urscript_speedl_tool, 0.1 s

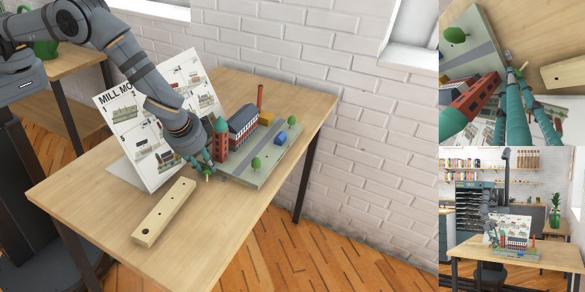R -41 616 702, 28 90 32, -15 37 -92, 33. Base. Camera 650, 0 61 79, 100 0 0

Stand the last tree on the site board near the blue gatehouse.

speedl(in_tool([0.011, -0.025, -0.064, 0.00, 0.00, 0.00]), a=5)
rq_move(208)
set_base([0.000, 0.000, 0.00])
